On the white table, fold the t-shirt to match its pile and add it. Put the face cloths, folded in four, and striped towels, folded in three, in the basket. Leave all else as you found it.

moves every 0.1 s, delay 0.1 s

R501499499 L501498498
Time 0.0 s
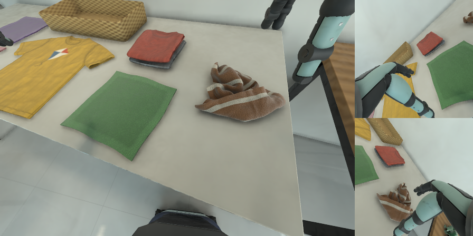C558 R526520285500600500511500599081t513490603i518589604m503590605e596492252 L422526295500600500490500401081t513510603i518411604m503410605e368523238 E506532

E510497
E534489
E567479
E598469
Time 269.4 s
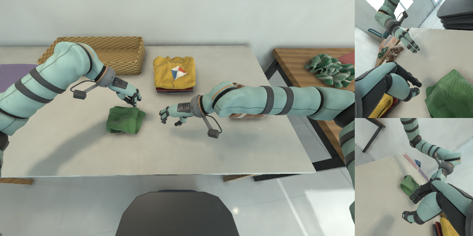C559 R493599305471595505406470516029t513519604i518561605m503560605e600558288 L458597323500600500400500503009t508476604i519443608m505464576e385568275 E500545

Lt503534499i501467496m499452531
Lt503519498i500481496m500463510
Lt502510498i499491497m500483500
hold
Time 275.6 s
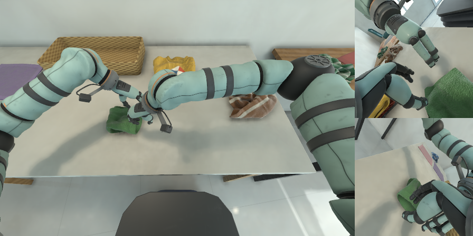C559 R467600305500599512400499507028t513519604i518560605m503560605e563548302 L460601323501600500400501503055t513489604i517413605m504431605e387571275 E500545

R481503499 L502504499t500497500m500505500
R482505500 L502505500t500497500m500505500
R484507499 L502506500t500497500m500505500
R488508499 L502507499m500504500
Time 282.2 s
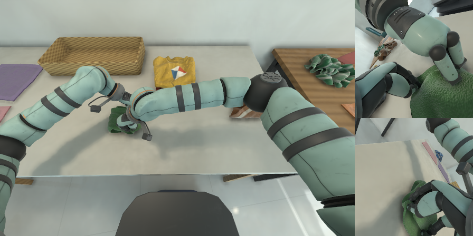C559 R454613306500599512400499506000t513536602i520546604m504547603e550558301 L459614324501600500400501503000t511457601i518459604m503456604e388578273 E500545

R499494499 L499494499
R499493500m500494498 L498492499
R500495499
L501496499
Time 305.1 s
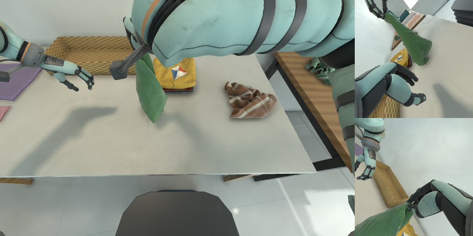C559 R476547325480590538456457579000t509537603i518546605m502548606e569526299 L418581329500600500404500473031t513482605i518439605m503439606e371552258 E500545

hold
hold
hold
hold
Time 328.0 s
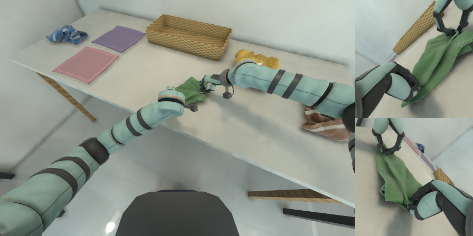C559 R531613354489599510426485566000t514537600i517548603m504548602e604558284 L492613338497598520514520403000t514461600i517451603m504451602e432601279 E500545

R498499500t503519490i500484493m500496499 L499499501t502483491i500515494m500507498
R498499500t502520490i499483493m500497500 L499499501t502482490i499516494m500507498
R498499500m500497500 Lt503482490i499514494m500508497
R498499500t501520490i495483493m500497500 L499499500t503481489m500508497
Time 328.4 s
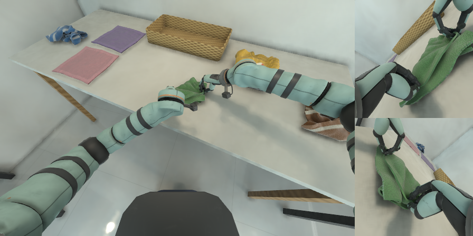C559 R530613355489599510426485566000t514539600i519548604m504544601e603558285 L492613339497598519514520403000t513460600i518456602m503452603e432600279 E500545

Rt504520489i499480491m500497499 L499499501t504480489i499514493m501509497
R499500500t504521489m501496499
R498500500t504521488i498479491 L499499501
Lt504479489i498514493m500510496
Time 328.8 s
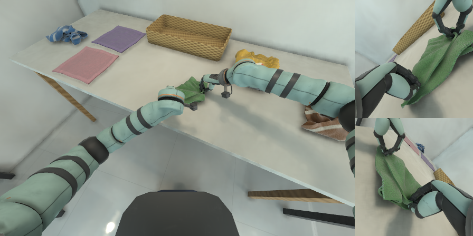C559 R530613355489599510426485566000t513539601i518548605m504543602e603559285 L492613340497598520514520403000t513460600i519457603m504452604e432600279 E500545

Rt504522487i498479490m500496498
R499500499t503523487i497479490 Lt504479488
Li499516492m501511495
hold
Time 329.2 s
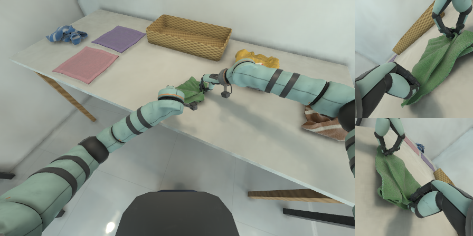C559 R530613356489599510426485566000t513539602i519547605m504540601e603559285 L492613340497598520514520403000t512459601i517456604m503452604e432600280 E500545

Rt504524486i498478489
Rm500498500 Lt505478487
Ri498478489
R500496499 L499495500
R500490500i498477489 L499489500500501500500m500512495
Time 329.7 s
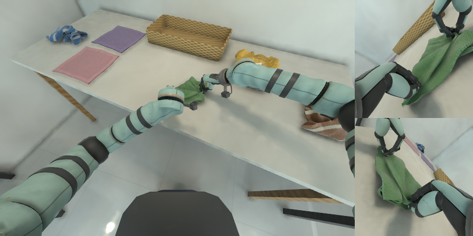C559 R530613356489599510426485566000t513539602i518548605m504539601e603558285 L492612340497598520514520403000t512459601i518457604m504452605e432600280 E500545

R500482500501501500500m500498499 L499481501
R500474500501502500500t504524486e502484501 L498475501500502500500e502491508
R500468500501503500500 L497470503501503500500
R500465501501504500500t504524486 L496466505502504500500i498515492
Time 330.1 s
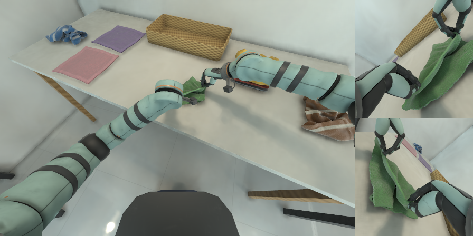C559 R530605356489599511428485567000t513540602i519547606m504538601e604554285 L492604341498598520512520403000t512459601i518458603m503452605e433598281 E500545

R500466502502505501500i497477488m500498499 L495466508503504501500
R500466503503506503500 L494466511504503501500
R499466505503506503500 L493467512505503500500m501512494e493481514
R498468505503507503500 L492468514505503500500e490479514
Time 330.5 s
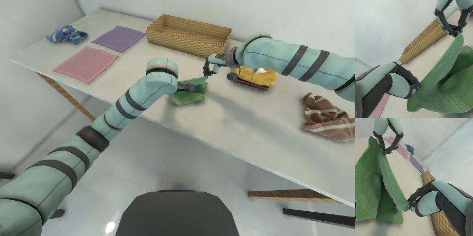C559 R530590358487598515434480572000t513540602i518548606m504538601e605547284 L490590346498597524506524403000t512458601i518458603m503452605e434593286 E500545

R497468506504507503500 L491468516505503500500e491479513
R497468507504506503500 L491468518505503500500e491478512
R497470508504506503500 L491469518505503500500i498516491e490478511
R497470508505506503500 L492470518506503500500
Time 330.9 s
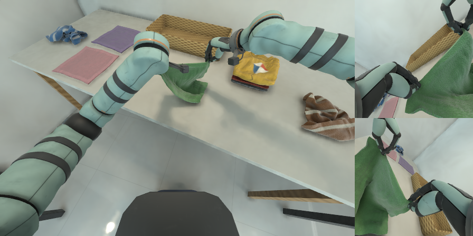C559 R529575362484596523444472578000t513540602i518548606m504539601e605540285 L486575355500595532501532405000t512458600i518458603m502453605e429581293 E500545

R497471508506506503500 L493471518506504500500
R497471510506506504500 L493471519506504500500i498515492
R497472512507506504500 L493471520506504499500
R497472513507506504500 L493472521506503499500
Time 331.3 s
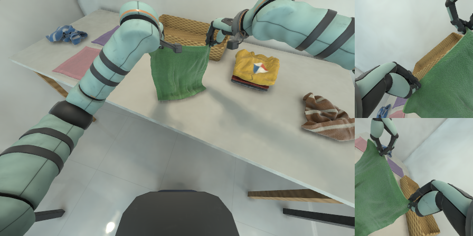C559 R528563367481593533453462580000t513540602i518548606m504539601e603538286 L484562364502592540495540409000t511457600i518459603m502453605e426572296 E500545

R497475512506505503500 L494475520506503500500
R497478511506505503500 L494478518505503500500
R498483509505504502500 L496484514504502500500
R499488506504502501500 L497489510503501500500
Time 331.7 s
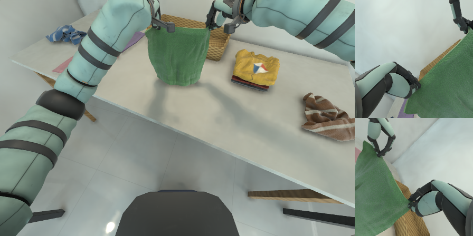C559 R527553373480589541460454579000t513540602i518548606m504539601e600536288 L482553373504589546492546412000t511457600i518459603m502453605e425566298 E500545

R500493503502501501500 L497493505502501500500
hold
hold
hold
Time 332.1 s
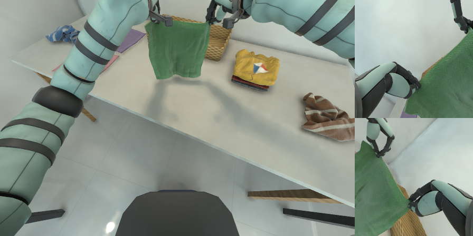C559 R527552374479588543462452579000t513540602i518548606m504539601e600536288 L482551374505588548491548413000t511457600i518459603m502453605e425565298 E500545

hold
hold
hold
hold
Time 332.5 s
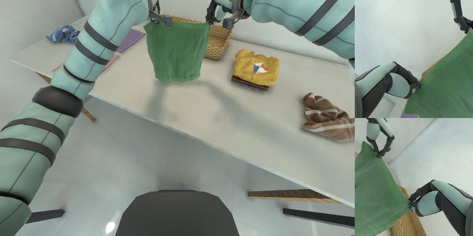C559 R527552374479588543462452579000t513540602i518548606m504539601e600536288 L482551374505588548491548413000t511457600i518459603m502453605e425565298 E500545

hold
hold
hold
hold
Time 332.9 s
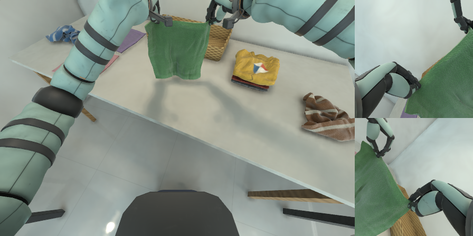C559 R527552374479588543462452579000t513540602i518548606m504539601e600536288 L482551374505588548491548413000t511457600i518459603m502453605e425565298 E500545

hold
hold
hold
hold
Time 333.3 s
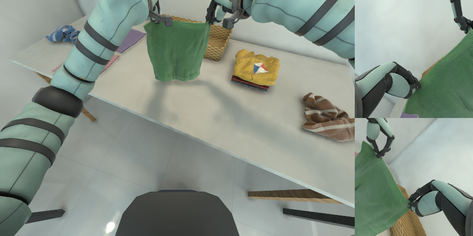C559 R527552374479588543462452579000t513540602i518548606m504539601e600536288 L482551374505588548491548413000t511457600i518459603m502453605e425565298 E500545

hold
hold
hold
hold
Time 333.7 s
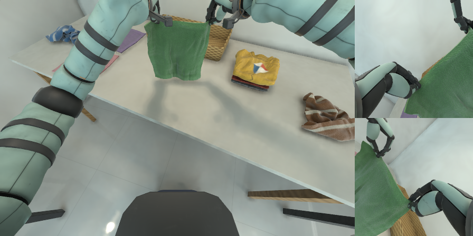C559 R527552374479588543462452579000t513540602i518548606m504539601e600536288 L482551374505588548491548413000t511457600i518459603m502453605e425565298 E500545

hold
hold
hold
hold
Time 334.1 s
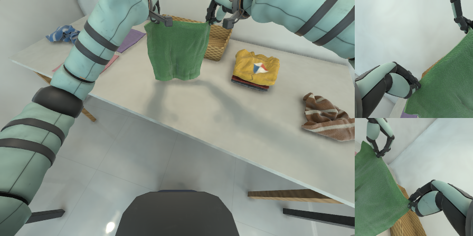C559 R527552374479588543462452579000t513540602i518548606m504539601e600536288 L482551374505588548491548413000t511457600i518459603m502453605e425565298 E500545

hold
hold
hold
hold
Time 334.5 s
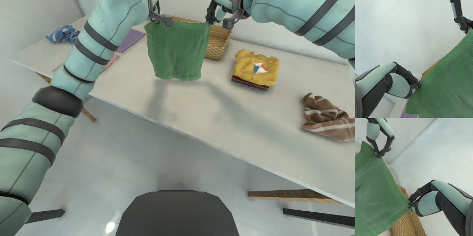C559 R527552374479588543462452579000t513540602i518548606m504539601e600536288 L482551374505588548491548413000t511457600i518459603m502453605e425565298 E500545

hold
hold
hold
hold
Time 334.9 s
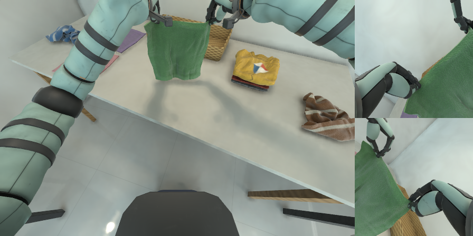C559 R527552374479588543462452579000t513540602i518548606m504539601e600536288 L482551374505588548491548413000t511457600i518459603m502453605e425565298 E500545

hold
hold
hold
hold
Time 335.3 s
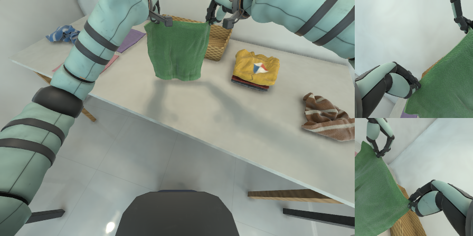C559 R527552374479588543462452579000t513540602i518548606m504539601e600536288 L482551374505588548491548413000t511457600i518459603m502453605e425565298 E500545

hold
hold
hold
hold
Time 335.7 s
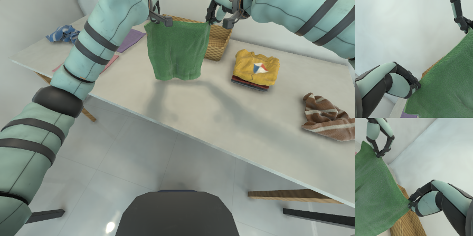C559 R527552374479588543462452579000t513540602i518548606m504539601e600536288 L482551374505588548491548413000t511457600i518459603m502453605e425565298 E500545

hold
hold
hold
hold
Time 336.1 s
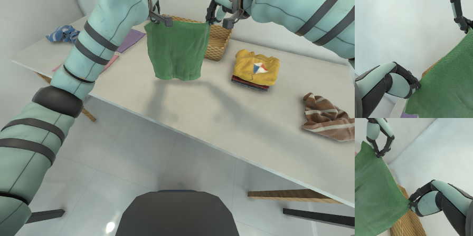C559 R527552374479588543462452579000t513540602i518548606m504539601e600536288 L482551374505588548491548413000t511457600i518459603m502453605e425565298 E500545

hold
hold
hold
hold
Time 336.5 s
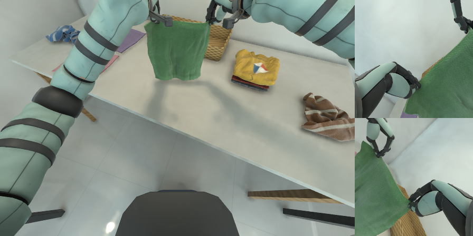C559 R527552374479588543462452579000t513540602i518548606m504539601e600536288 L482551374505588548491548413000t511457600i518459603m502453605e425565298 E500545

hold
hold
hold
hold
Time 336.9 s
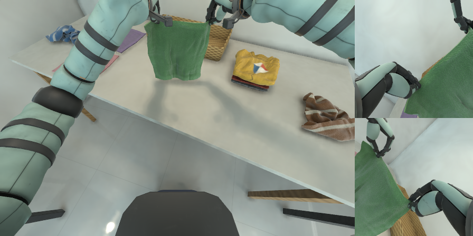C559 R527552374479588543462452579000t513540602i518548606m504539601e600536288 L482551374505588548491548413000t511457600i518459603m502453605e425565298 E500545

hold
hold
R500499495 L499500495
R500499491 L500499491
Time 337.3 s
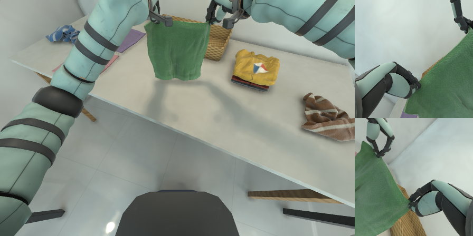C559 R526552373480588543462452579000t513540602i518548606m504539601e600536288 L482552374505588548491548413000t511457600i518459603m502453605e425565298 E500545

R501498486499500499500 L500499486499500500500
R501498481 L500499482
R500498478499501499500 L499499479498499500500e496504498
R500499476498501499500 L499500476
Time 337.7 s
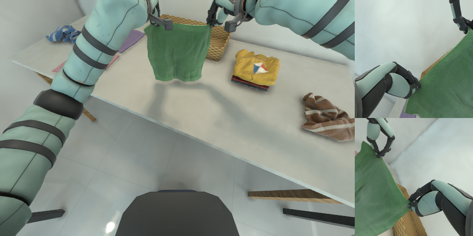C559 R527551367481588543462453580000t513540602i518548606m504539601e603535285 L482551367505588547491547412000t511457600i518459603m502453605e424566298 E500545

R500499475 L500500475498500500500
R500499475498500499500 L500499475498500500500
R500500475497500499500e508494492 L500499475498500500500
R500500474e507493492 L499500474497500500500
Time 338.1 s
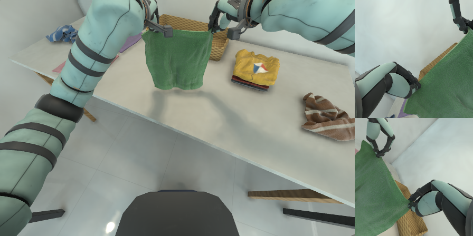C559 R526551358482589541462455581000t513540602i518548606m504539601e606534283 L482551358505589545491545411000t511457600i518459603m502453605e423569297 E500545

R499500471498500499500 L499500472
R500500470497500499500 L499501470498499501500
R500500471497499499500 L499501471497499501500
R500502474497499498500 L499502474497500500500
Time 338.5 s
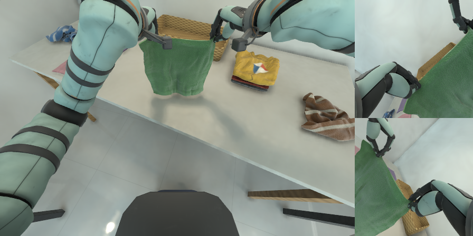C559 R526552344482591538461458582000t513540602i518548606m504539601e611530278 L482552345505591542491542410000t511457600i518459603m502453605e425573296 E500545

R500505483497500498500 L499504483496500500500
R499507493496500498500 L500508494495500501500
R499511505495500498500 L499511506495499501500
R500513515495500497500 L499512514495499501500
